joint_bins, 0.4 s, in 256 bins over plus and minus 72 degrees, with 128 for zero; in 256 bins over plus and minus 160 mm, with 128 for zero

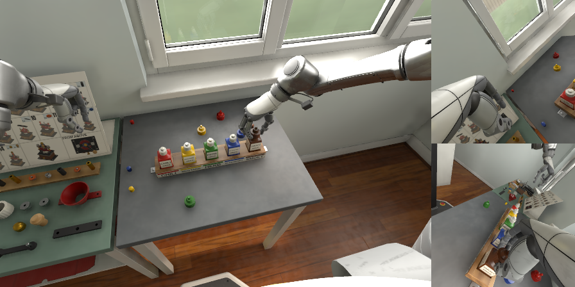R joints 77 69 -110 88 -31 42 84, 573 -262 109, -1 -1 -100, 0 100 -1, 27, tips 15 28 134, 26 70 135, 7 72 135, -11 47 60. L joints 107 76 -125 130 41 -40 90, 598 240 251, 0 0 -100, -98 21 0, 13, tips 15 -30 134, 16 -71 135, 7 -47 80, -11 -44 71. Torso joints 714. Base. Head -13 51. Camera 128 -18 657, 61 -14 -78, -23 -97 0

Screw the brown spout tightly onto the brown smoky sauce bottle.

162 125 74 160 132 47 205 29 128 128 128 128 128 128 128 128 128 128 128 128 128 128 128 128 128 128 128 31 128 128 128 128 128 128 128 128 128 128 128 128 128 128 128 128 128 128
